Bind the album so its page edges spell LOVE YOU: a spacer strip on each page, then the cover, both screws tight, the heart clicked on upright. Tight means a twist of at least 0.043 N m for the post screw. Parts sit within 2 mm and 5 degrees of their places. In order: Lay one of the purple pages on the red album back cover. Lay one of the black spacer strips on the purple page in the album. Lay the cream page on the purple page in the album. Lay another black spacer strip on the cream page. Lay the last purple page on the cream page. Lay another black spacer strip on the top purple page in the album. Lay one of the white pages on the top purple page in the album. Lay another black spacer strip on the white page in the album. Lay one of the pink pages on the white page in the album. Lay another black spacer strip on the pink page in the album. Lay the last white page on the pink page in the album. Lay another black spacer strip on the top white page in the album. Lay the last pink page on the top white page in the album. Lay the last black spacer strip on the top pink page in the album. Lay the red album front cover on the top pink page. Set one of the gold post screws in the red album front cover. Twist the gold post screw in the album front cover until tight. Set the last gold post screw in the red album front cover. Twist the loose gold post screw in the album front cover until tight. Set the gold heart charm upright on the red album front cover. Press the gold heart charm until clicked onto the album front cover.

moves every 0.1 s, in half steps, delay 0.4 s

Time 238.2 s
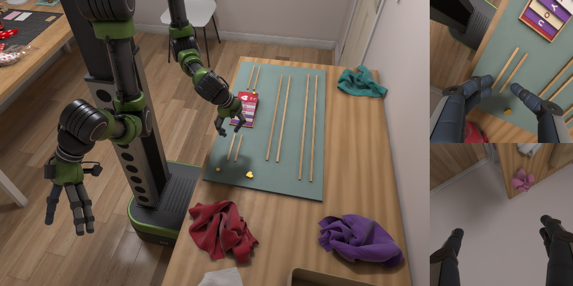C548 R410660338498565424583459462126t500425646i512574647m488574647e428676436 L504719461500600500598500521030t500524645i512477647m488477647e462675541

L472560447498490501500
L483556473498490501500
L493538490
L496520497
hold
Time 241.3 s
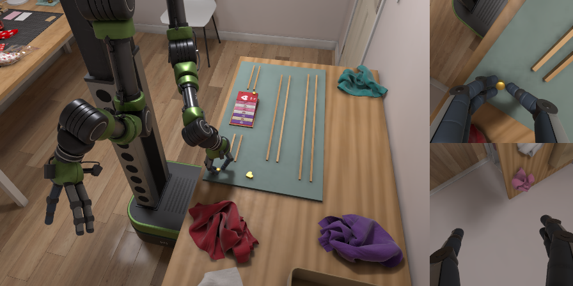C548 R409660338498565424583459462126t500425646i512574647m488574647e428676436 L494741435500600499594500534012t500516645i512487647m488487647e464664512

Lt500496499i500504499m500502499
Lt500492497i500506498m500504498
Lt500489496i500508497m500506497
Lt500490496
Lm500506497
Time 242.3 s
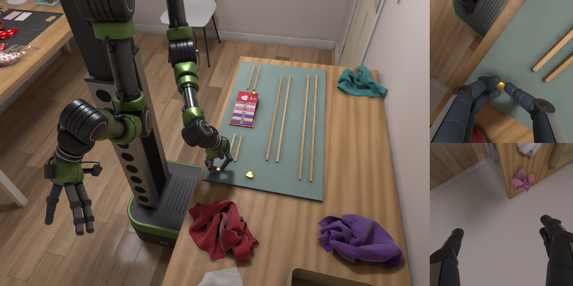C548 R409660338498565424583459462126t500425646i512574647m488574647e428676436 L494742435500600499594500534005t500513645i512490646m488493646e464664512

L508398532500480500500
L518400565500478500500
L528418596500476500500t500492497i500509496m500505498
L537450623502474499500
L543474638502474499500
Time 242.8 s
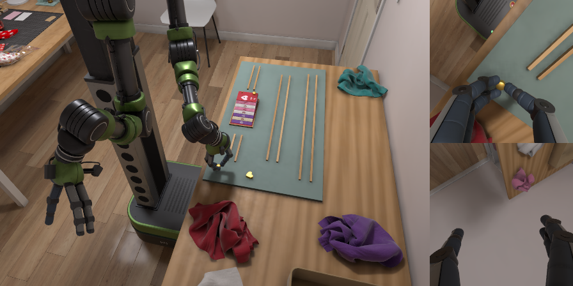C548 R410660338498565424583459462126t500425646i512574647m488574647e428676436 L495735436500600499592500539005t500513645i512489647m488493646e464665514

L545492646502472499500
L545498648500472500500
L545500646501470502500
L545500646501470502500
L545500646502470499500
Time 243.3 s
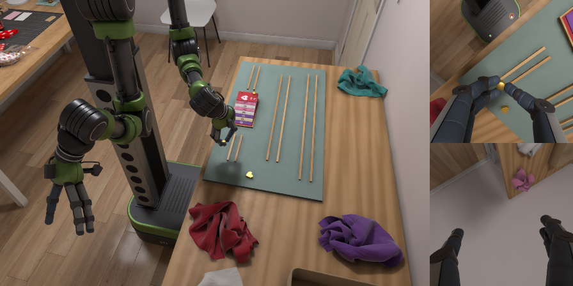C548 R410660338498565424583459462126t500425646i512574647m488574647e428676436 L501722456500600499584500554005t500513645i512490646m488493646e464672528

L545500646502470499500
L545500646502470499500
L545500646502472499500
L545500646502472499500
L545500646502472499500
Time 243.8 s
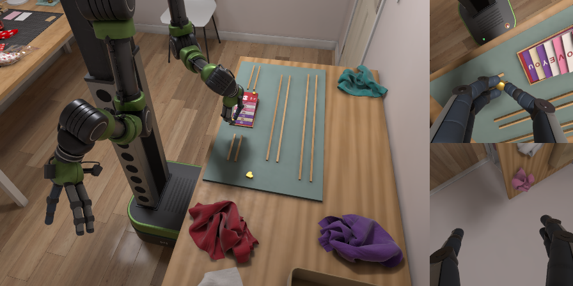C548 R410660338498565424583459462126t500425646i512574647m488574647e428676436 L510722485500600499571501570005t500513645i512490646m488493646e461677549

L544500644502472499500
L544504640502474499500
L539512626502476499500
L534520609502478499500
L523528578502480499500
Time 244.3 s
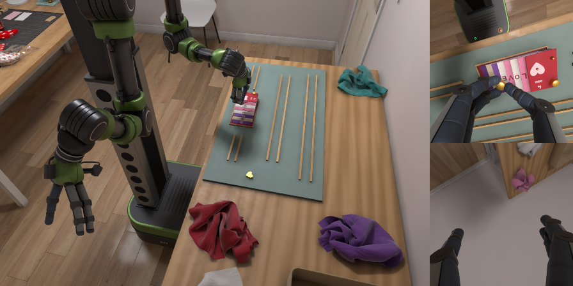C548 R410660338498565424583459462126t500425646i512574647m488574647e428676435 L520722514499600499556501583005t500513645i512490646m488493646e454677563

L514532549502482499500
L508526525
hold
hold
L499500503499498498500
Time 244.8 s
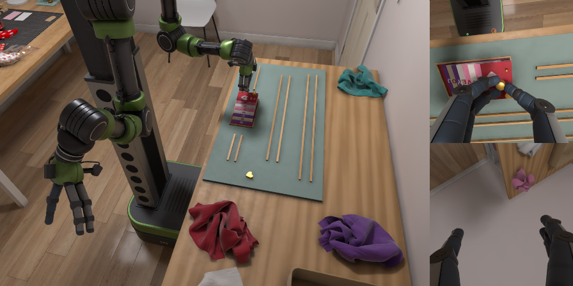C548 R409660338498565424583459462126t500425646i512574647m488574647e428676435 L527725536499600499542501591005t500513645i512490646m488493646e447677566

hold
hold
L498500501500500500500
L493500504
L485500506
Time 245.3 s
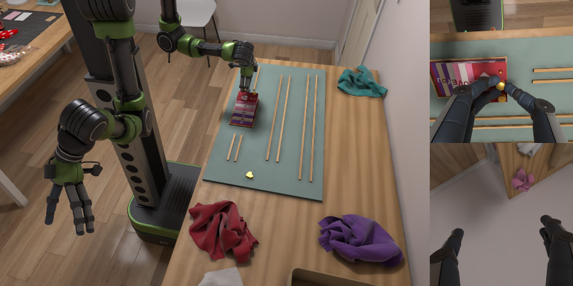C548 R410660338498565424583459462126t500425646i512574647m488574647e428676435 L528728538500600500538500593005t500513645i512490646m488493646e447677565

L478500509
L474502511
L478502509
L485504506
L491506505
L495508503
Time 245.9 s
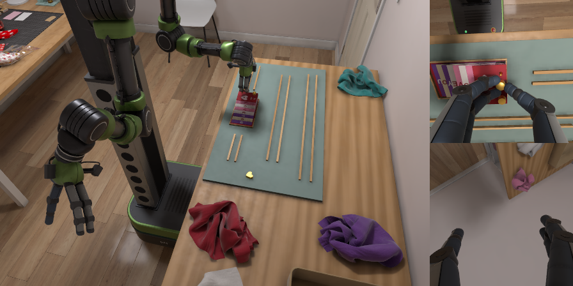C548 R410660338498565424583459462126t500425646i512574647m488574647e428676435 L526728539500600500538500593005t500513645i512490646m488493646e445677566

L499508503
L499508503
L499508503
L498508501
hold
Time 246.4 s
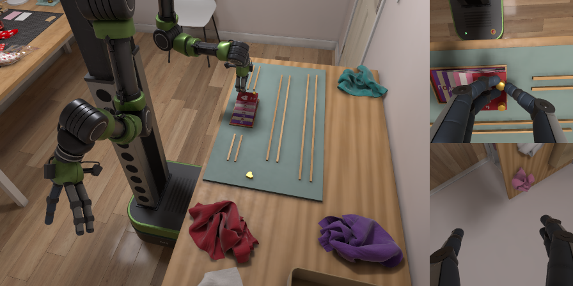C548 R409660338498565424583459462126t500425646i512574647m488574647e428676435 L523729540500600500538500593005t500513645i512490646m488493646e443676568

hold
hold
L499502503500538500500
L499502503500574500500
L501502502500606500500
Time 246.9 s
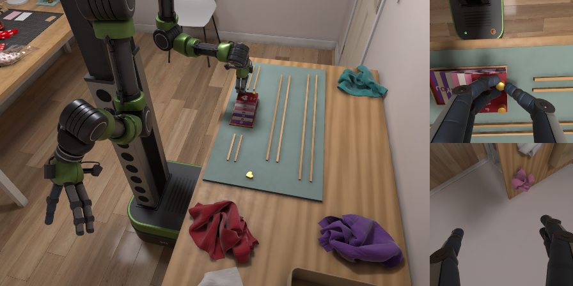C548 R409660338498565424583459462126t500425646i512574647m488574647e428676435 L523730539500600500538500593004t500513645i512489646m488493646e443676568

L501502502502616499500
L500502500502620499500
L500502500499620498500
L500502500499622498500
L500502500499616498500t500494498i500507497m500503499
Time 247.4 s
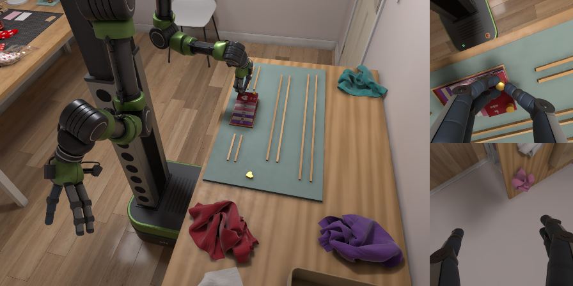C548 R409660338498565424583459462126t500425646i512574647m488574647e428676436 L523730539499600500569501572004t500513645i512489646m488493646e439675571

L499500503498588496500t500498499i500502499m500501499
L498498505498548496500t500501500i500499500m500499500
L497498508499488498500t500502500i500498500m500498500
L497500508500436500500t500503500i500497500m500497500
L497500508500396500500t500504500i500496500m500496500
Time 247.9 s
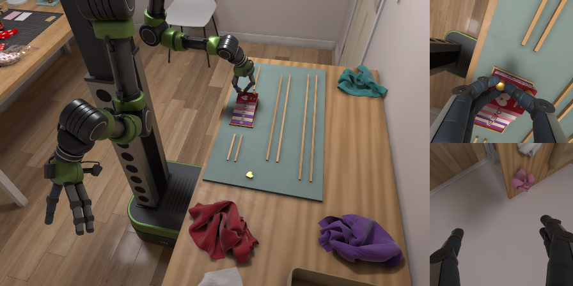C548 R409660338498565424583459462126t500425646i512574647m488574647e428676436 L523731539498600501600502499005t500513645i512489646m488493646e428673573

L499500507501372497500m500496500
L501498506501358497500m500497500
L502496504501352497500t500500499m500498500
L502498504501350497500t500498500
L499498503502352499500t500501501m500499500
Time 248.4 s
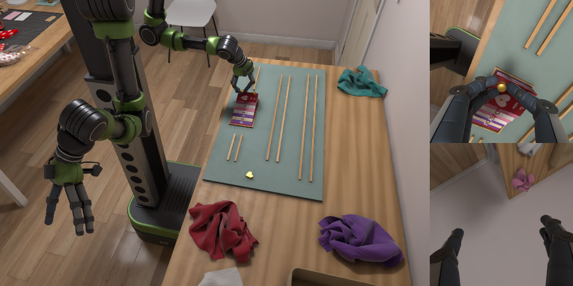C548 R409660338498565424583459462126t500425646i512574647m488574647e428676435 L522731540498600500598502522013t500518645i512485646m488489646e428672573

L499498503503378501500t500498501i500504500
L499498503503418501500t500497501
L499498503501456502500t500495500i500504500
Lt500495500i500505500
L498500501498522501500t500495500i500499500
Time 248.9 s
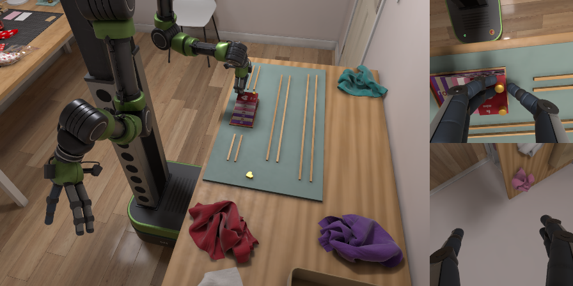C548 R409660338498565424583459462126t500425646i512574647m488574647e428676435 L522730540501600499534501594017t500518645i512484646m488484647e441676569

L500500500500572500500t500495500i500499500
L501500502500614500500t500495500
L500500500500638500500t500497498i500503499m500502499
L500498500500646500500t500495497i500506498m500505498
L500498500499648498500t500491495i500509497m500508497
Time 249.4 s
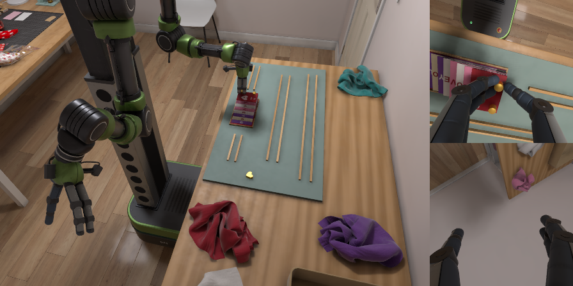C548 R410660338498565424583459462126t500425646i512574647m488574647e428676435 L523730540500600500514500599009t500512646i512488647m488484647e446677566

L499498498499644498500m500507498
L499498498498638496500i500504499
L499498498498620496500t500494498i500501500m500504499
L499498498498584496500t500499500i500499500m500501500
L500500500498538496500t500501500i500498500m500499500
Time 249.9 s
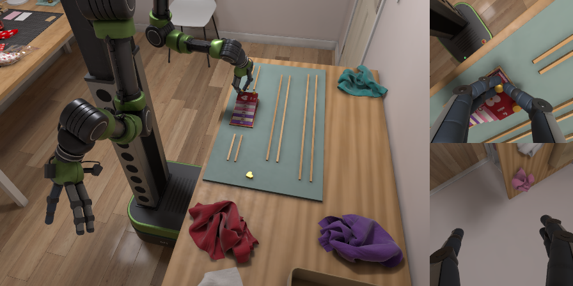C548 R410660338498565424583459462126t500425646i512574647m488574647e428676435 L523731540498600500588502548004t500511645i512492645m488486646e434674572

L498500501499478498500t500503500i500497500m500497500
L497500504499428498500t500503499i500496500m500496499
L497500504500388500500t500502499i500496500
L498500505499366498500i500497500m500500499
L500498504501356497500m500502500
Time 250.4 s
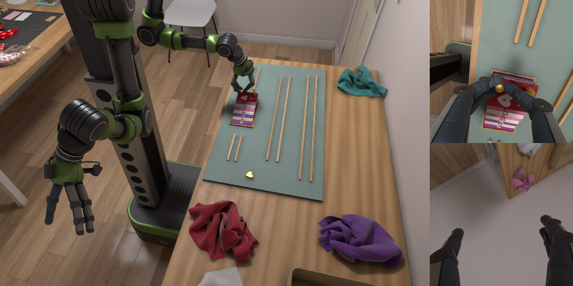C548 R409660338498565424583459462126t500425646i512574647m488574647e428676435 L523730540500600501599500487007t500513646i512492645m488485646e425672572

L502498504501352497500
L501498502502350499500t500502501i500497501m500501501
L498498501502354499500t500499501i500499502m500500501
L498498501503384501500t500496501i500502502m500499501
L499498503501426502500t500495500i500504501m500499500
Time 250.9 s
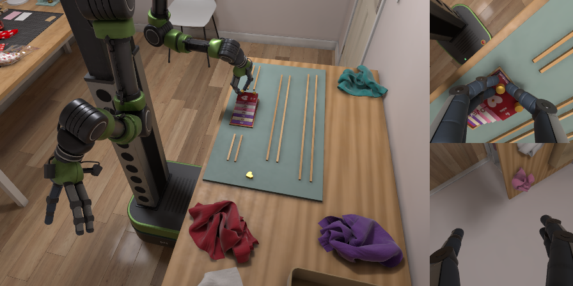C548 R409660338498565424583459462126t500425646i512574647m488574647e428676435 L522731540499600500579501561013t500516645i512488645m488483645e433674573

L499498503501464502500t500494500i500506500
L499498503500488500500t500494500i500501500
L498500501500532500500t500494500i500500499
L500500500498580501500t500498499i500504499m500502500
L500500500498620501500t500496497i500506498m500504499
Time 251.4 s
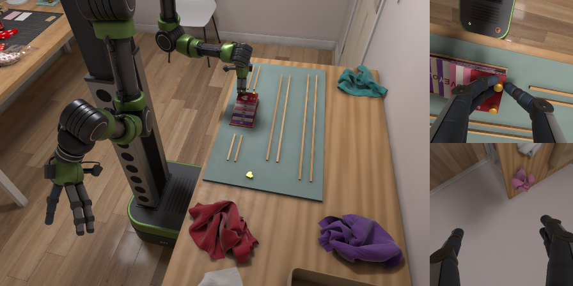C548 R410660338498565424583459462126t500425646i512574647m488574647e428676435 L523730540500600500511500599010t500512646i512488647m488482647e445677566

L502500499500640500500t500495497i500506498
L502498499499648498500t500494497i500505498m500504499
L501498497499650498500t500493497
L499498498499644498500t500492496i500503499m500504499
L498498496499636498500t500490495m500504498
